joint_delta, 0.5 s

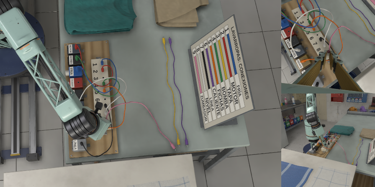R joints 60 55 61 20 72 -117, 599 -780 87, 22 26 -94, 76 -65 0, 12. Torso joints 13. Base. Camera 645 -1233 1686, 7 33 -94, 99 -11 4

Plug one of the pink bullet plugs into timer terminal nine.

R500507507502487495488 B500500500
